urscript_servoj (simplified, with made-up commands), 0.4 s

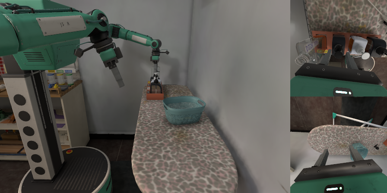R joints 65 73 -64 136 72 -83 47, 461 -297 1005, 33 8 -94, -25 97 0, 71. L joints 85 62 -101 84 90 -75 -165, 614 476 882, 0 -1 -100, -12 -99 1, 48. Torso joints 647. Base. Camera 579 -910 1170, -4 94 -35, 100 4 -1
right: servoj([1.1382, 1.2759, -1.1110, 2.3767, 1.2630, -1.4509, 0.8186])
right: rq_move(91)
left: servoj([1.4900, 1.0873, -1.7555, 1.4732, 1.5651, -1.3069, -2.8737])
left: rq_move(144)
set_torso([0.647])
set_base([0.000, 0.000, 0.0000])

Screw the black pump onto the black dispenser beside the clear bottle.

right: servoj([1.1370, 1.2756, -1.1121, 2.3756, 1.2615, -1.4496, 0.8180])
left: servoj([1.5307, 1.0929, -1.7650, 1.4831, 1.5786, -1.3407, -2.2534])
set_base([0.000, 0.000, 0.0002])
